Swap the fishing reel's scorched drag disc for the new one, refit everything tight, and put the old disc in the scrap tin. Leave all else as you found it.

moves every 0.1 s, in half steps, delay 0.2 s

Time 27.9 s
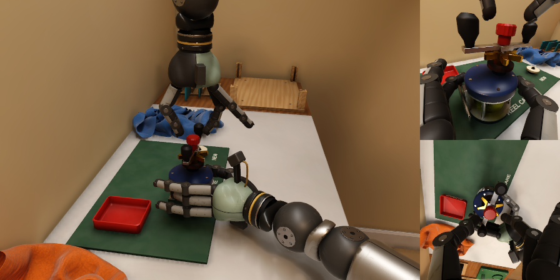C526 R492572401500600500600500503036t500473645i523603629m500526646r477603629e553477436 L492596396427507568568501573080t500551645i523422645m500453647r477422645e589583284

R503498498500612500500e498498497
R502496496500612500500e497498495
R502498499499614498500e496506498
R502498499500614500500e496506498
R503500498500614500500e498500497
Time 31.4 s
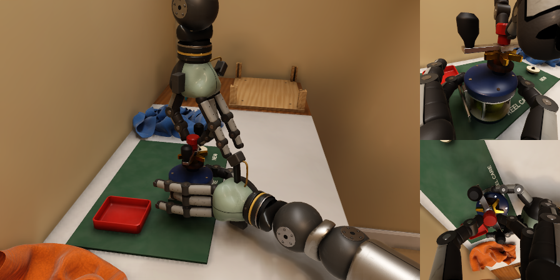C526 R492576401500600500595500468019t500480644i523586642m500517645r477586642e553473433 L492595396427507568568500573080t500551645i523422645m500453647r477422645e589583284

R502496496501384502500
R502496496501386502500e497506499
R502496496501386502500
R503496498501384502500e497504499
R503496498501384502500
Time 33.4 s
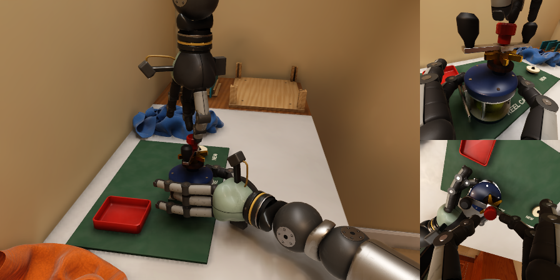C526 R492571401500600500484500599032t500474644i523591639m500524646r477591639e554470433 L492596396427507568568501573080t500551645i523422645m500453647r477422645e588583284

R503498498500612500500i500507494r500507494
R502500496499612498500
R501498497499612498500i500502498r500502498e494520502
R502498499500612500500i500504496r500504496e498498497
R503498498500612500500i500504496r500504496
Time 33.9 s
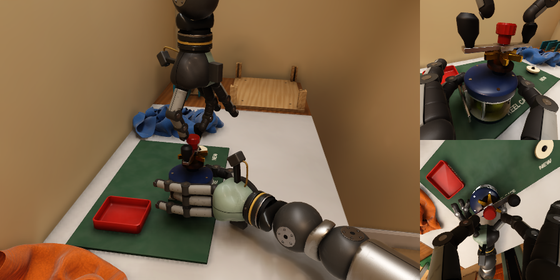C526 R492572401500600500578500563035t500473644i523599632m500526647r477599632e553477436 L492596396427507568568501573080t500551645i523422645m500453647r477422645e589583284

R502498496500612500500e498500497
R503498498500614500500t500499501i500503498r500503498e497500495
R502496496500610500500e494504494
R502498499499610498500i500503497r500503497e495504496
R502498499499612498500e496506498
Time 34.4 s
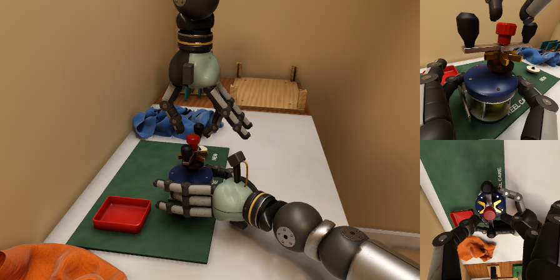C526 R492572401500600500593500462036t500472645i523601631m500526647r477601631e553476436 L492596396427507568568501573080t500551645i523422645m500453647r477422645e589583284

R503498498500612500500e497498495
R502498496500612500500
R502496496500614500500e497500495
R503498498499612498500e498500497
R502496496500612500500e498500497
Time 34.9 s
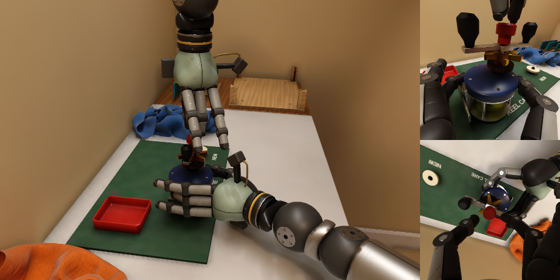C526 R492572401500600500512500401036t500472645i523603629m500526647r477603629e553477436 L492596396427507568568501573080t500551645i523422645m500453647r477422645e589583284

R503498498500612500500e498500497
R502498499500612500500e496506498
R502498499500612500500e498500497
R503500498500612500500
R502502496500604500500t500503500m500498500e498500497
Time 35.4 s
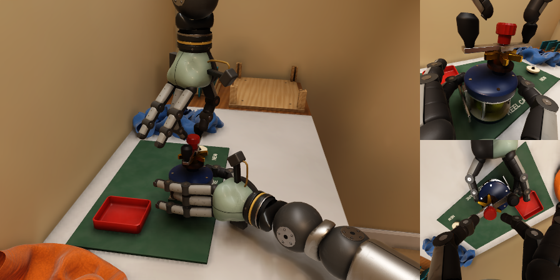C526 R492572401500600500419500441036t500472645i523603629m500526647r477603629e553476436 L492596396427507568568501573080t500551645i523422645m500453647r477422645e589583284

R503516498498576501500t500506500m500495500
R502522496498542501500m500495500e493512497
R503518498500516500500t500506500m500495500e495506496
Rt500506500m500495500e494504494
R503498498500500500500t500503499m500496499
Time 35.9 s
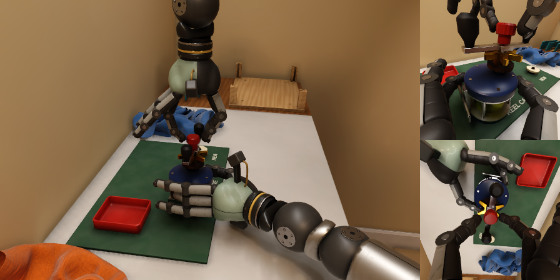C526 R492576401500600500400500496026t500477645i523603629m500521647r477603629e553478436 L492596396427507568568501573080t500551645i523422645m500453647r477422645e589583284

Rt500510496i500496503m500485494r500496503
R502498499500496500500t500517493i500494505m500473488r500494505
R501498497500472500500t500520491i500494505m500470485r500494505
R502496496500444500500t500521490i500494505m500469484r500494505
R503496498501414502500i500494505r500494505e497482488
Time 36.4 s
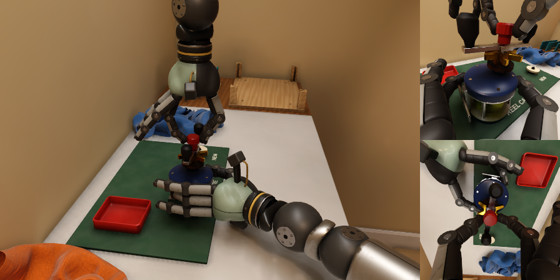C526 R492576401500600500401500488020t500481645i523598633m500518646r477598633e553478436 L492596396427507568568501573080t500551645i523422645m500453647r477422645e589583284

R502496496501396502500i500493505r500493505
R502496496501388502500i500493504m500468484r500493504
R502496496501386502500i500493504r500493504
R502496499503384501500i500493504r500493504e496492491
R503496498502384499500i500493504r500493504e495506496
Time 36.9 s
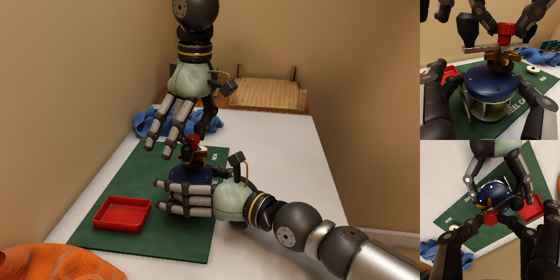C526 R492576401500600500453500412019t500481644i523588640m500518646r477588640e553473434 L492596396427507568568500573080t500551645i523422645m500453647r477422645e589583284

R502496496500386500500i500493504r500493504
R502496499500388500500i500493503r500493503e498500497
R503496498501386502500e496504498
R502496496501384502500e496504498
R502496496501384502500e497500495
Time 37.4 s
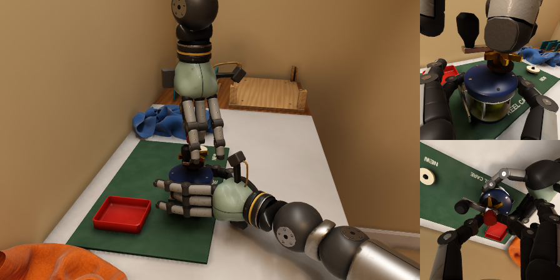C526 R492576401500600499555499417019t500481644i523578645m500518646r477578645e553474434 L492595396427507568568501573080t500551645i523422645m500453647r477422645e589583284

R503496498501384502500e497500495
R503496498501386502500e498500497
R503496498501384502500e495504496
R502496496501384502500
R503496498501384502500e497500495
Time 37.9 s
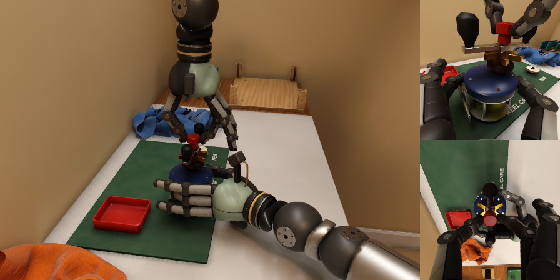C526 R492576401500600500599500511019t500481644i523577645m500518646r477577645e553473434 L492595396427507568568501573080t500551645i523422645m500453647r477422645e589583284

R503496498501386502500e497508499
R503496498501386502500
R503496498501384502500e496504498
R502494496500386500500
R503496498500386500500
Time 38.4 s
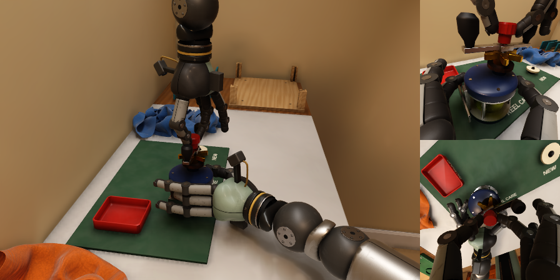C526 R492576401500600500536500593019t500481644i523577645m500518646r477577645e553473433 L492595396427507568568501573080t500551645i523422645m500454647r477422645e589583284

R502496496501388502500t500516494m500475489
R503494498501406502500t500506498m500491497
R503496498500428500500t500499500m500500501
R503496498500460500500m500501500
Rt500499500
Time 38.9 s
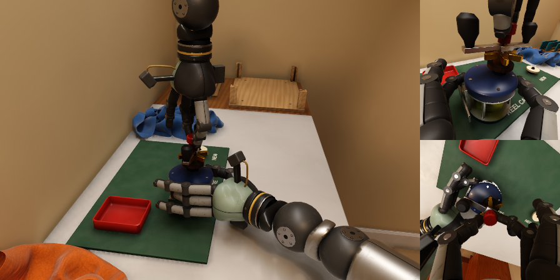C526 R492576401500600500448500585022t500480645i523577645m500519646r477577645e553469431 L492596396427507568568501573080t500551645i523422645m500454647r477422645e589583284

R502498499500498500500m500500499
R502496499500502500500t500497500i500502499m500502499r500502499
R502484496500512500500t500494500i500509495m500505500r500509495
R502472496500528500500t500493500i500514493r500514493 Lt500462492i500501500m500559479r500501500
R503478498500560500500t500495500i500518490r500518490
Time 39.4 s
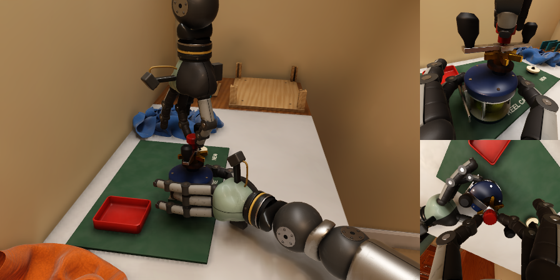C526 R492574401500600500446500584028t500477645i523580644m500522646r477580644e553468431 L492596396427507568568501573080t500551645i523422645m500454647r477422645e589583284

R502490499500592500500t500498500i500513492r500513492
R502496499500608500500i500511492r500511492
R502498499500612500500
R503498498499612498500i500504497r500504497
R502498496500612500500i500504496r500504496
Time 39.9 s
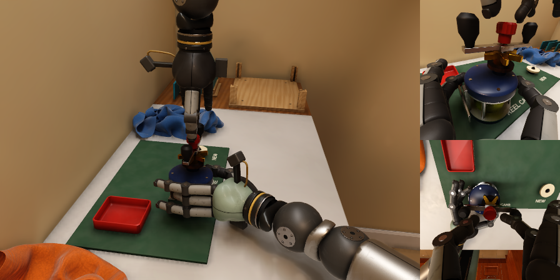C526 R492571401500600500525500597035t500472645i523599633m500525646r477599633e554472434 L492596396427507568568501573080t500551645i523423645m500454647r477423645e589583284

R502498496500610500500
R503498498500614500500e497514502
R502498499500614500500e498498497
R502498496500610500500
R502498496500610500500e497500495
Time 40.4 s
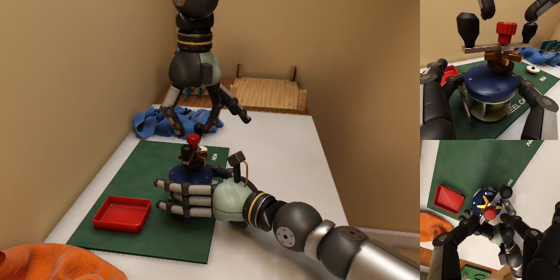C526 R492572401500600500597500524035t500472645i523602629m500525646r477602629e553476436 L492596396427507568568501573080t500551645i523423645m500454647r477423645e589583284

R502498499499612498500
R502496499499612498500e497498495
R503498498500614500500e498498497
R502496496500612500500e498500497
R503498498500612500500e498500497
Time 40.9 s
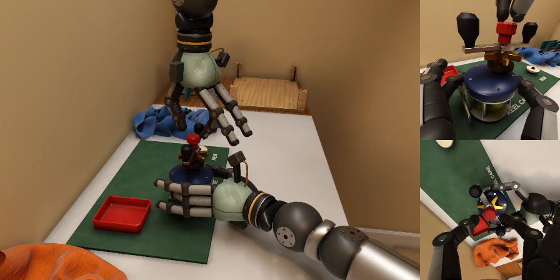C526 R492571401500600500569500427035t500472645i523603629m500525646r477603629e553476436 L492596396427507568568501573080t500552645i523423645m500454647r477423645e589583284

R502498499500612500500
R503498498500610500500e499500498
R503498498499612498500
R502496496500612500500e497498495
R502500499500612500500e498500497
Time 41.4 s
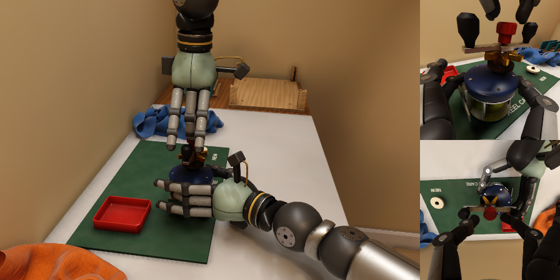C526 R492571401500600500470500404035t500472645i523603629m500525646r477603629e553477436 L492596396427507568568501573080t500552645i523423645m500454647r477423645e589583284

R501498497500612500500e498498497
R503500498500612500500e499500498
R503502498500604500500t500501500m500499500
R503514498500574500500t500505500m500495500
R501524497498542501500
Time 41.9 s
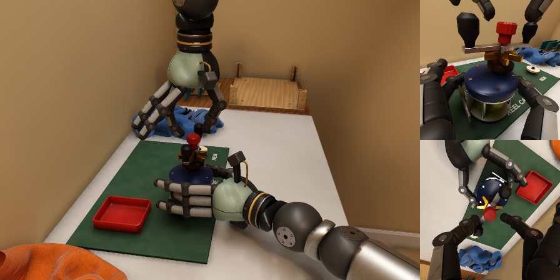C526 R492572401500600500403500477035t500473645i523603629m500525646r477603629e553477436 L492596396427507568568501573080t500552645i523423645m500454647r477423645e589583284

R501518497498516501500m500495500
R502504496500504500500t500504500m500495500
Rt500504500m500496500
Rt500504500m500499500
R503498498500494500500t500507498i500498502m500488496r500498502
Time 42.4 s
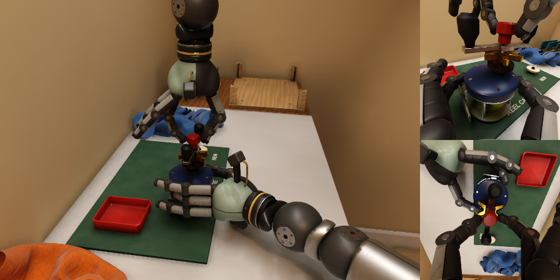C526 R492576401500600500400500496024t500478645i523603629m500520647r477603629e553480437 L492596396427507568568501573080t500552645i523423645m500454647r477423645e589583284

R502498499500472500500t500515494i500495504m500475489r500495504
R502496499500444500500t500521490i500494505m500466482r500494505e496488491
R503496498501414502500t500520491i500494505m500468483r500494505
R503496498501394502500t500521491i500494505m500468484r500494505e497480488
R503496498501388502500i500493505r500493505
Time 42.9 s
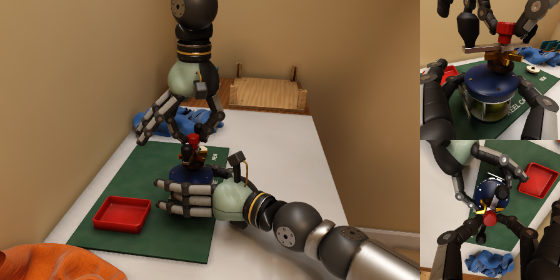C526 R492576401500600500409500458019t500480644i523597633m500517646r477597633e553478436 L492596396427507568568501573080t500552645i523423645m500454647r477423645e589583284

R502496496501386502500i500493505m500467483r500493505e496476483
R502496496500384500500i500493504r500493504
R502496496500384500500i500493504r500493504e496492491
R501496497501386502500i500493504m500468484r500493504e498506501
R502496499501386502500i500493504r500493504
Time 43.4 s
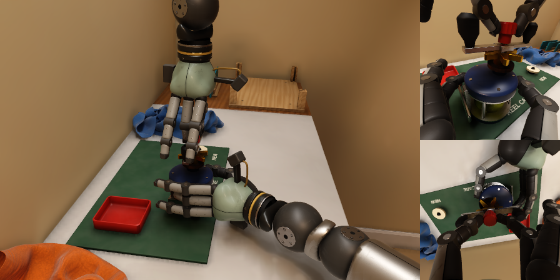C526 R492576401500600499494500400019t500480644i523587640m500517646r477587640e553473433 L492595396427507568568500573080t500552645i523423645m500454647r477423645e589583284

R503496498501384502500i500493504r500493504e496504498
R502496496501386502500
R502496496501386502500e495504496
R502496496503384501500
R501496497501384502500t500520492i500499500m500469485r500499500e494506494
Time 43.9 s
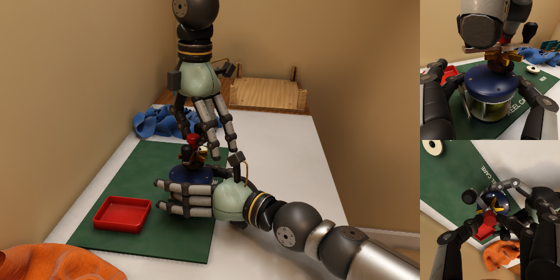C526 R492576401500600500586500448019t500480644i523579645m500517646r477579645e553473434 L492595396427507568568500573080t500552645i523423645m500454647r477423645e589583284

R502496496501386502500
R503496498501384502500e497506499
R502496496500384500500
R502496496500386500500t500519492m500470486e496504498
R502496496501384502500m500471486
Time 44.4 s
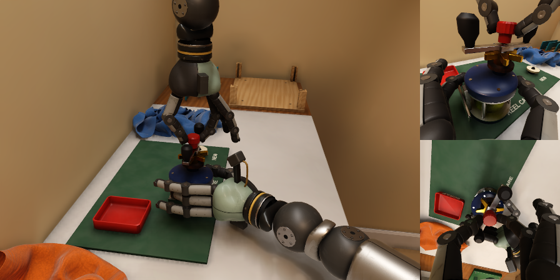C526 R492576401500600500586500551019t500480644i523578645m500517646r477578645e553473433 L492595396427507568568500573080t500552645i523423645m500454647r477423645e589583284

R503496498501386502500e500502500
R503496498501384502500t500518492
R503496498500386500500e497506499
R502496496500388500500t500514495m500478491
R502496496500406500500t500505499m500492498
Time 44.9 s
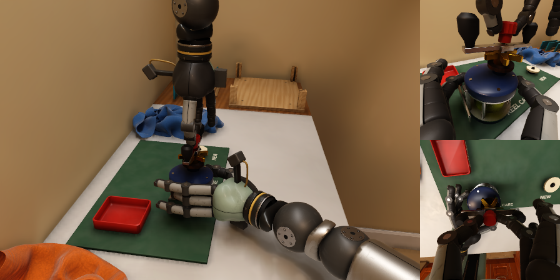C526 R492576401500600500494500600019t500480644i523578645m500517646r477578645e553473433 L492595396427507568568501573080t500552645i523423645m500454647r477423645e589583284

R503496498501430502500t500499500m500500501
R503496498500460500500m500501500
R503496498500486500500t500499499
Rm500500499
R502496499500502500500t500497500m500502499
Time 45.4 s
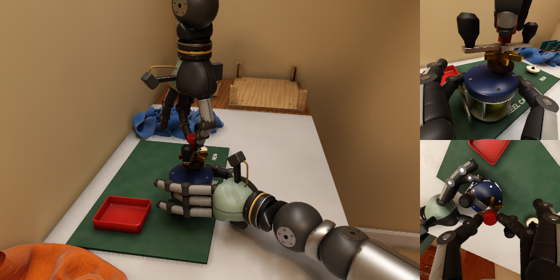C526 R492575401500600500443500582024t500479645i523578645m500520647r477578645e553471432 L492596396427507568568501573080t500552645i523423645m500454647r477423645e589583284

R501484497500512500500t500494500i500508496m500506499r500508496
R502474496500528500500i500516491r500514492
R503478498500562500500i500517490m500504500r500514492
R503488498500594500500i500515490r500513491
R503496498500608500500i500511492r500511493
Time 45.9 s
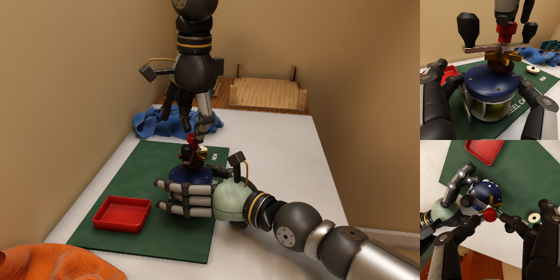C526 R492571401500600500465500594034t500473644i523591638m500526646r477589639e554470433 L492596396427507568568501573080t500552645i523423645m500454647r477423645e588583284

R502498499500610500500i500507494r500509494
R502498499499614498500r500506495
R501498497500612500500i500501499r500503497
R502498496500612500500i500504496r500502498e495506496
R503498498500612500500i500504496r500502498e496498493
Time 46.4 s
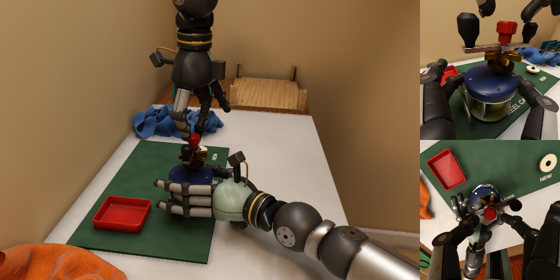C526 R492571401500600500563500577035t500473644i523599633m500526646r477599632e553477436 L492596396427507568568501573080t500552645i523423645m500454647r477423645e589583284

R502496496500612500500i500504496e498492494
R503498498500610500500
R502498499500612500500e499500498
R502500499499612498500r500503498e497498495
R502498496500612500500
